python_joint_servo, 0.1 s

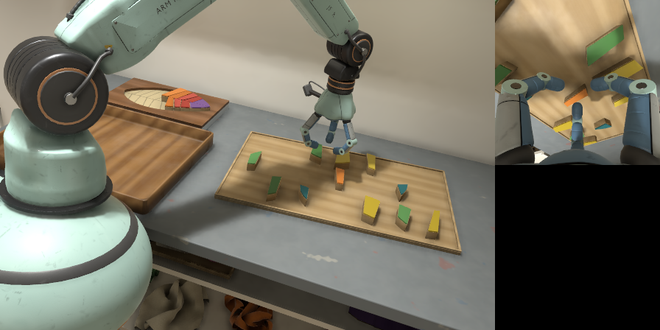R joints 34 46 79 6 50 20, 475 -337 74, 0 1 -100, 52 -85 -1, 43, tips 0 -29 132, 26 15 133, -26 15 133. Torso joints 278. Base. Camera -535 -459 600, 82 25 -51, 35 -93 10
arm.servo_j([0.600, 0.799, 1.376, 0.113, 0.865, 0.356])
arm.gripper.move(0.043)
arm.move_thumb(0.000, -0.029, 0.132)
arm.move_index(0.026, 0.015, 0.133)
arm.move_middle(-0.026, 0.015, 0.133)
torso.move(0.278)
base.move(0.000, 0.000, 0.000)

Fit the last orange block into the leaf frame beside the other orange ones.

arm.servo_j([0.652, 0.863, 1.313, 0.109, 0.867, 0.359])
arm.move_index(0.025, 0.015, 0.133)
